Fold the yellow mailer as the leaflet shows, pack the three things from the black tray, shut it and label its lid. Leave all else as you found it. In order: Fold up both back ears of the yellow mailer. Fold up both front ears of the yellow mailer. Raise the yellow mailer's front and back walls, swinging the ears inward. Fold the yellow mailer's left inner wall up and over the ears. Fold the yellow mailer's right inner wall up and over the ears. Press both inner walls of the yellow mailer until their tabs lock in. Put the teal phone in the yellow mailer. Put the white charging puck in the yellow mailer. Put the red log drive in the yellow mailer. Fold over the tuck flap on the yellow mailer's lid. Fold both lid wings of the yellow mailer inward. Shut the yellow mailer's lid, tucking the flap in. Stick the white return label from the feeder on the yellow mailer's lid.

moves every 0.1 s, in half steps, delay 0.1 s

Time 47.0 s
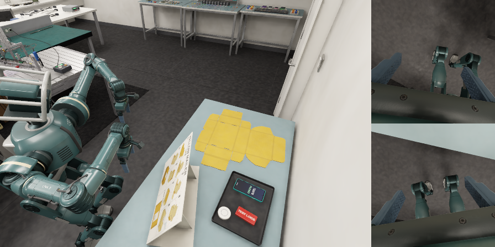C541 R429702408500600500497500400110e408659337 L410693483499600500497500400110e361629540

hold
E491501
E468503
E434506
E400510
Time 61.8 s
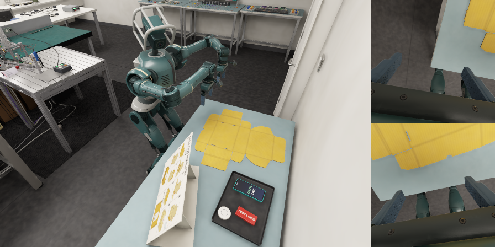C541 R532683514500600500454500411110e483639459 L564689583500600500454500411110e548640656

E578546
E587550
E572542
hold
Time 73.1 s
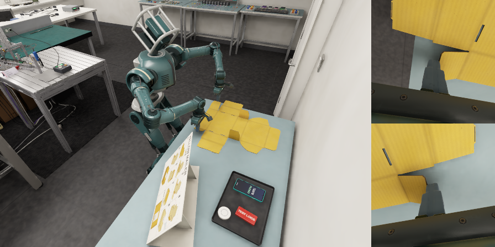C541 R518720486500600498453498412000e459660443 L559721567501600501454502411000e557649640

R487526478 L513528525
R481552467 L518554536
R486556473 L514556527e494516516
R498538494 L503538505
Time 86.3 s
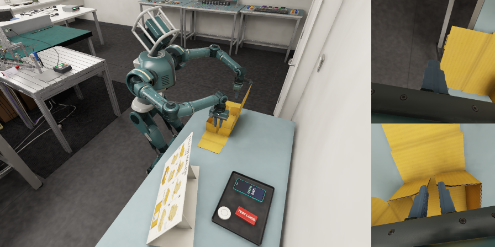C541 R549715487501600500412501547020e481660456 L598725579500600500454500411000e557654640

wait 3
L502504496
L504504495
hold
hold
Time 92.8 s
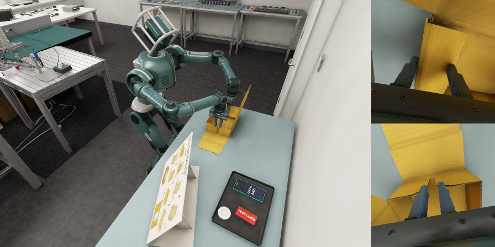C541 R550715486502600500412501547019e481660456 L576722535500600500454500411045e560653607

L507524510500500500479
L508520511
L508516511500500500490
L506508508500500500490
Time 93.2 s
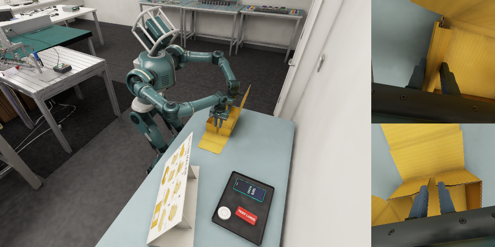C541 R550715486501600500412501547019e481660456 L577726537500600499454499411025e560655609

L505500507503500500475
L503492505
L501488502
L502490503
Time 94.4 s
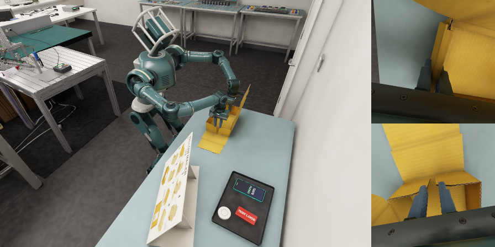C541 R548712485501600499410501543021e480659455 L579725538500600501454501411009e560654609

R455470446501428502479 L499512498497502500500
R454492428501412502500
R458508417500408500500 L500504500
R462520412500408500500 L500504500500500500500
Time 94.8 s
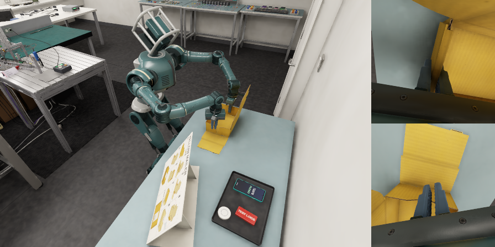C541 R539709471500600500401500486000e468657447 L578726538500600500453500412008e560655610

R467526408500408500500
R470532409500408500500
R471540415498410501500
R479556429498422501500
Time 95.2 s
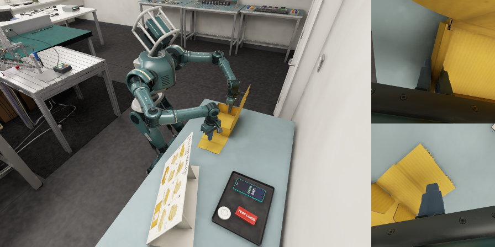C541 R532716452500600500430500428000e458659442 L578726538500600500453500412008e560655610

R486564449500440500500
R492544471500466500500
R499516491
hold
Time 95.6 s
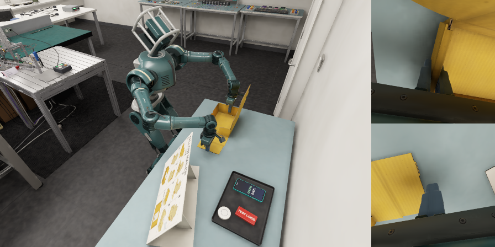C541 R530724445500600501453500412000e456663442 L578726538500600500453500412008e560655610

hold
R500500500
hold
R498500501
R498498501
R498498501
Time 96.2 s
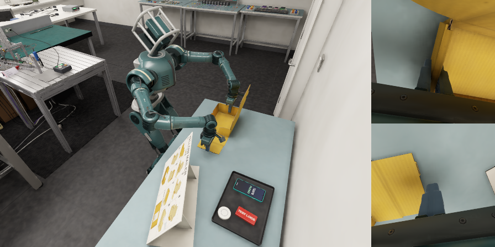C541 R530724445500600500453500412000e456663442 L578726538500600500453500412008e560655610

hold
hold
R501522504
R501542509
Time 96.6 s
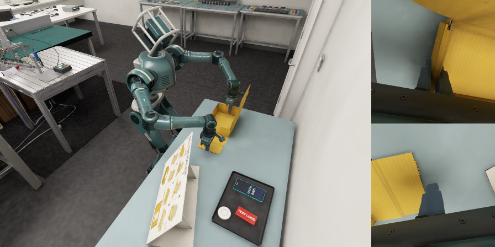C541 R530725446500600500453500412000e456663442 L578726538500600500453500412008e560655610

R501546509500498500500
R503536508
R506522513
R510504517
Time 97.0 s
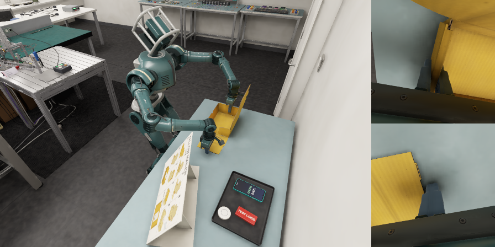C541 R530732447500600500454500411000e457666442 L578726538500600500453500412008e560655610

R511492519
R508474514
R508456514
R509448520
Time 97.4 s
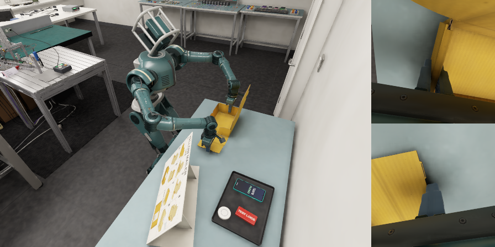C541 R531728450500600500453499412000e458664443 L579726538500600500453500412008e560655610

R515450528
R520454535e518474504
R523460543e526478509
R521470539
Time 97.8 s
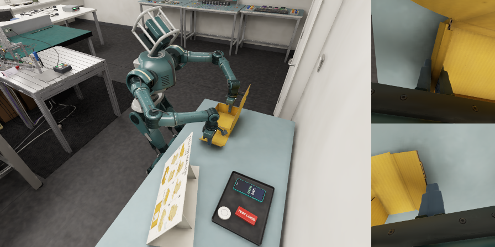C541 R534718455500600499453499412000e461660443 L579726539501600500453501412008e560655610

R502496506
R482522468
R474542450
R478548455
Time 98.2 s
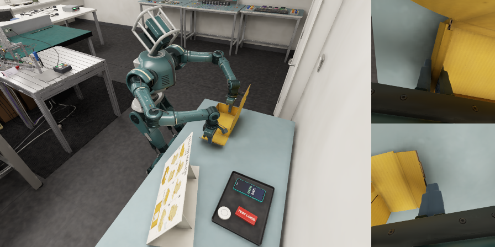C541 R532721452500600500454500411000e459661443 L579726538500600500453500412008e560654610

R485552469
R493546483
R495530493
R499510498
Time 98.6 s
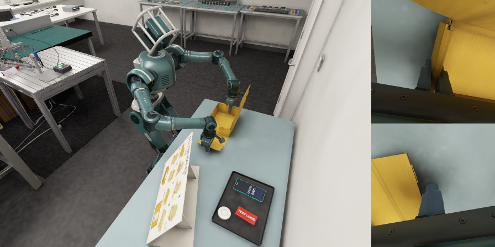C541 R530730447500600500454500411000e457664442 L578726538500600500453500412008e560654610

hold
hold
R507508510
R511510519
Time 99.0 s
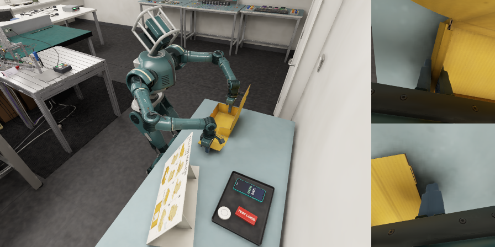C541 R530730448500600500454500411000e457665442 L578726538500600500453500412008e560654610

R511488522
R511456519
R516434526
R520428535
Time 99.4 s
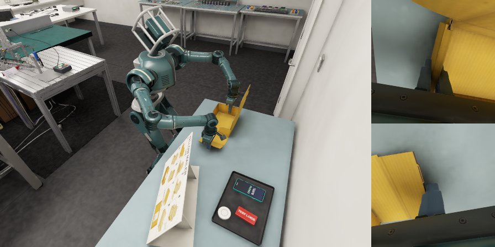C541 R533723453500600500454500411000e459662443 L578726538500600500453500412008e560654610

R522428545
R526432550
R529442555
R534450562
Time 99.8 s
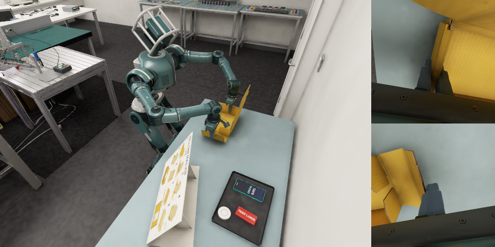C541 R538709463500600500454500411000e466657445 L578726538500600500453500412008e560654610

R536460568
R536468572
R539480575
R540488577
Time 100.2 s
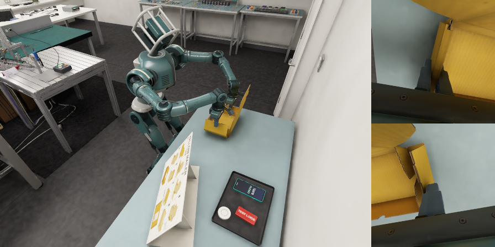C541 R545702476500600500454500411000e473654450 L578726538500600500453500412008e560654610

R540498574
R535506566500500500510
R521510539
R508514511500500500524
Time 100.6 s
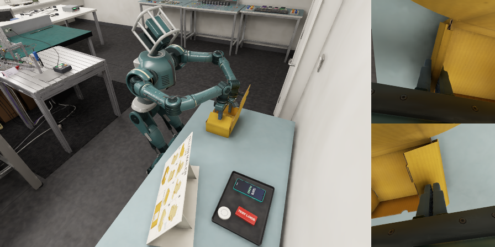C541 R553702491500600500454500411010e485654460 L578726538500600500453500412008e560654610

R500518497
R502520499500500500524
R503520500
R503520500502500499521
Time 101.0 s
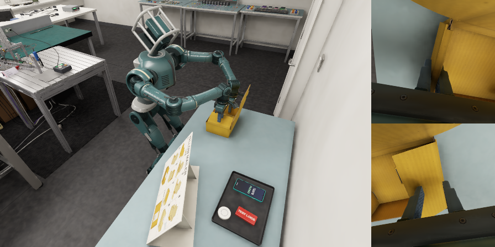C541 R553705490500600500453500411042e485655460 L578726538500600500453500412008e560654610

R502522499
R500526497500500500514
R500526497
R502526499
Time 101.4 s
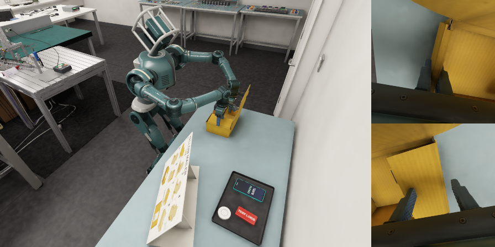C541 R553710490500600500454500411065e485658459 L578726538500600500453500412008e560654610

R502530496
R501536494500500500496
R501536494
R501534494500500500488
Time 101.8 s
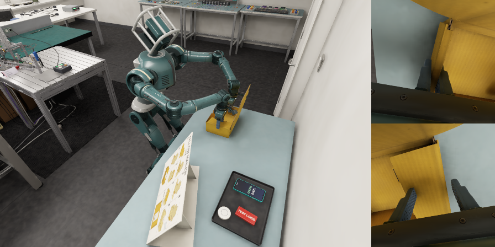C541 R553717490500600501454501411061e485661459 L578726538500600500453500412008e560654610

R499532496
R497532492498500501490
R496528491
R494522487498500501480
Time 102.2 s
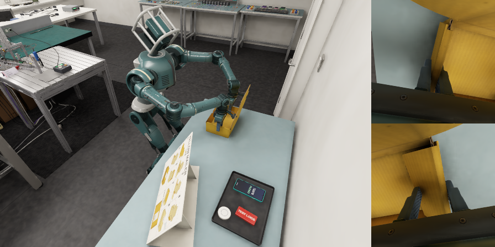C541 R553723489500600500454500411043e484664459 L578726538500600500453500412008e560654610

R492518486
R494512485500500500465
R496504491
R498498494
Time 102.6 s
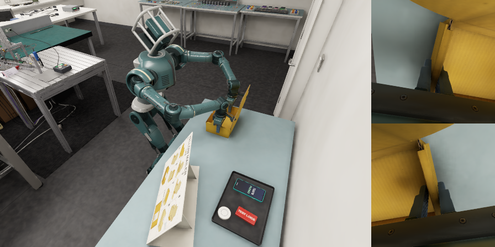C541 R551725486500600501454501411014e482665458 L578726538500600500453500412008e560654609

R499494496
R499490498
R498486497
R499486498
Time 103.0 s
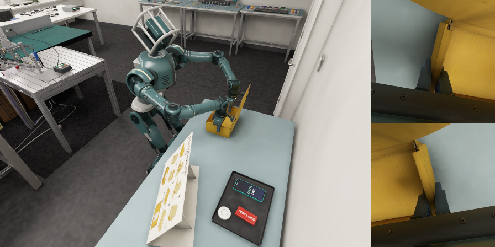C541 R551724485499600499454499411009e482664458 L578726538500600499453499412008e560655610

R502488499
R502492499503500498500
hold
hold
R500506500505498497507 L501504502503496498507
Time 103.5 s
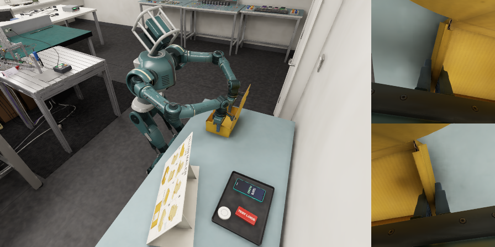C541 R551723485499600498454498411009e483663458 L578726538499600498453498412008e560655610

R502516499504496495500 L503502498502494496500
R505520497494496482500 L505506497496494483500
R508518494484498467500e473498475 L508512494487496468500
R509520496481498459507 L508518497480498458507
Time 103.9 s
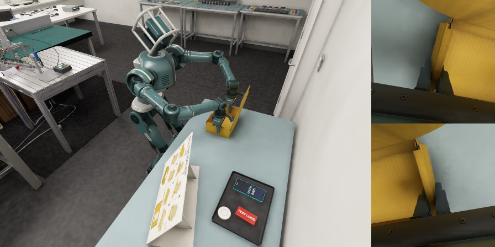C541 R552725484511599494454500411009e479664455 L579726537511599495455501411010e560654612

R509522496479498461500 L508522497480498458500
R509524496479498461500 L508522497481498459500
R508526497483498463500 L506522498482498464500
R504530499488498476500 L504526499488498476500
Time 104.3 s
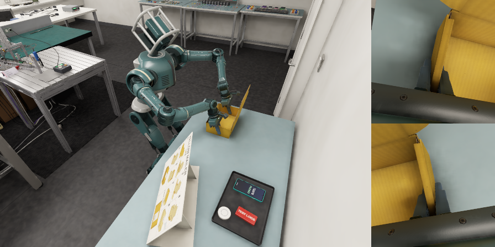C541 R554727483538590481455500411009e474665451 L580729536538590481455500411009e560654618

R501532502 L503530500496498491500
R498530501 L500528500
hold
hold
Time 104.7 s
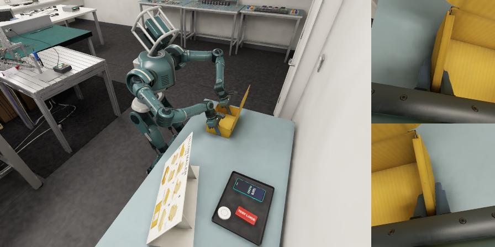C541 R554729483541589479455500411009e473666451 L580730536542588479455500411010e560655618

hold
R500512503499498498490 L501512502499500498490
R500500503 L501502502
R500498503 L500500500
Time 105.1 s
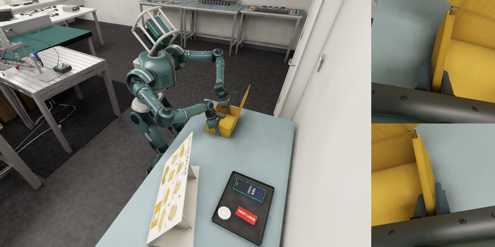C541 R554729483541589479455500411009e473666451 L580730536542589479455500411009e560655619

hold
L500500500
hold
hold
R500506500502498499508 L502506499500500500508
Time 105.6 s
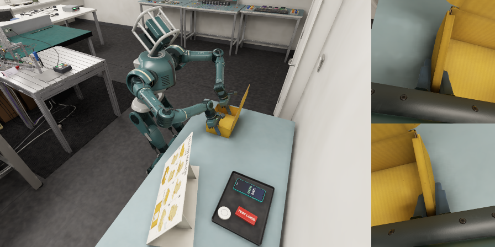C541 R554729483542588478455500411009e473666451 L580730536542588479455500411009e560655619

R500512500 L502512499
R500516500 L502518499
R500522500 L502524499
R500528500 L502530499
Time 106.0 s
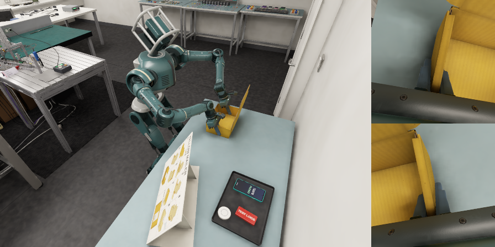C541 R554729483541589479455500411009e473666451 L580730536541589479455500411009e560655618

R500534500 L502536499
R500540500 L502542499
R500544500 L503546500
R500544500 L503546500500500497508
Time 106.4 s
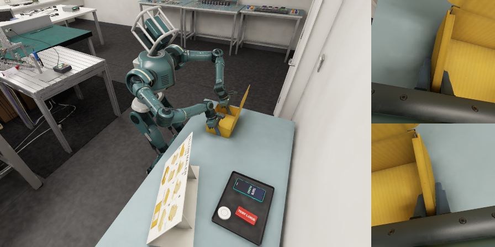C541 R554729483542588479455500411010e473667451 L580730536541589479455500410010e560656618

hold
hold
hold
R500542500499498498500
hold
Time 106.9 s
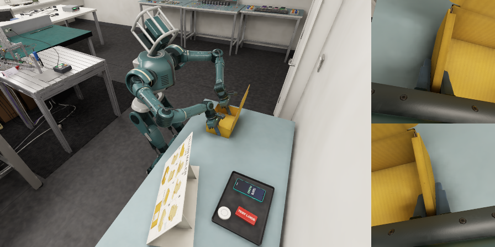C541 R554729483541589479455500411010e473667451 L580731536541589480455500410010e560656618

hold
hold
hold
hold
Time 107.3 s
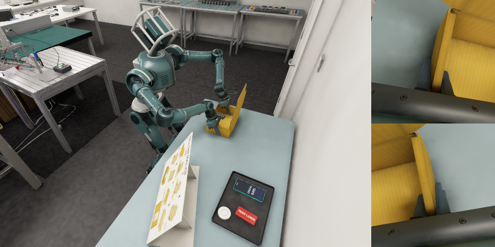C541 R554729483541589479455500411010e473667451 L579731536541589480455500410010e560656618

hold
R500514500499498498521 L502516499498500497520
R497490500502498503500 L502490499501500502500
R496470498508500514500 L500472500508500514500
